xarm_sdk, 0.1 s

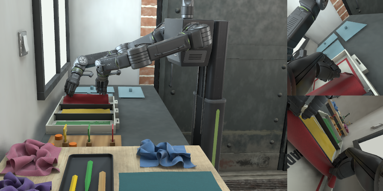R 642 -137 77, 33 7 -94, 16 98 13, 0, tips 15 33 104, 17 48 105, 5 41 107, -10 39 102, -23 40 92. L 466 -113 88, 0 -2 -100, 4 100 -2, 0, tips 11 -35 105, 20 -42 105, 3 -43 106, -11 -38 102, -23 -40 92. Base. Camera 705 1534 501, -26 -93 -25, -96 26 3
right.set_servo_cartesian([641.7, -136.7, 77.1, 172.3, 18.1, 168.5])
right.set_gripper_position(0)
right.move_thumb(14.5, 32.8, 103.7)
right.move_index(17.0, 47.8, 104.5)
right.move_middle(4.9, 40.8, 106.7)
right.move_ring(-10.2, 38.6, 102.5)
right.move_little(-23.1, 40.0, 92.2)
left.set_servo_cartesian([466.4, -113.3, 88.1, -179.0, 0.0, 177.8])
left.set_gripper_position(0)
left.move_thumb(10.9, -35.5, 105.3)
left.move_index(19.9, -41.7, 105.4)
left.move_middle(3.1, -42.8, 105.8)
left.move_ring(-10.6, -38.5, 102.1)
left.move_little(-23.5, -39.9, 91.7)
base.move(0.0, 0.0, 0.0)

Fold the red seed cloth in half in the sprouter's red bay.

right.set_servo_cartesian([639.8, -145.6, 68.1, 169.9, 17.8, 168.8])
right.move_thumb(14.4, 45.8, 98.7)
right.move_index(16.7, 42.2, 102.6)
right.move_middle(4.4, 33.3, 102.7)
right.move_little(-23.0, 39.9, 92.2)
left.set_servo_cartesian([463.8, -124.1, 76.3, -179.0, 0.1, 177.8])
left.move_thumb(13.8, -53.2, 98.4)
left.move_index(16.9, -31.7, 101.0)
left.move_middle(3.8, -36.6, 102.7)
left.move_ring(-10.6, -38.4, 102.2)
left.move_little(-23.4, -39.9, 91.7)
base.move(0.0, -0.1, 0.0)
